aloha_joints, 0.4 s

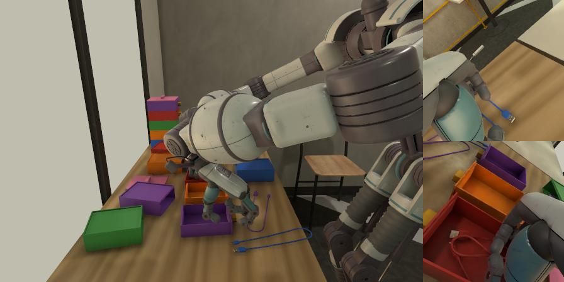R joints 78 37 -77 87 94 -56 -51, 686 -56 22, -1 0 -100, 2 100 0, 0, tips 24 45 134, 28 65 135, 9 55 81. L joints 96 51 -98 95 98 -105 -148, 569 339 80, -2 2 -100, 97 -25 -3, 29, tips 24 -24 133, 24 -93 135, 9 -54 93. Torso joints 500. Base. Camera 591 970 509, 3 -95 -31, -100 -2 -3
[1.676, 0.898, -1.711, 1.662, 1.717, -1.836, -2.589, 0.25, 0.024, -0.024, 0.133, 0.024, -0.093, 0.135, 0.009, -0.054, 0.093, 1.363, 0.654, -1.336, 1.519, 1.640, -0.980, -0.893, 0.00, 0.024, 0.045, 0.134, 0.028, 0.065, 0.135, 0.009, 0.055, 0.081, 0.500, 0.000, 0.000, 0.000]

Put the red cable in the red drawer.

[1.676, 0.897, -1.711, 1.662, 1.717, -1.836, -2.589, 0.25, 0.024, -0.024, 0.134, 0.024, -0.093, 0.136, 0.009, -0.054, 0.093, 1.372, 0.659, -1.331, 1.533, 1.640, -0.991, -0.880, 0.00, 0.025, 0.047, 0.132, 0.028, 0.064, 0.134, 0.009, 0.055, 0.082, 0.500, 0.000, 0.000, 0.000]
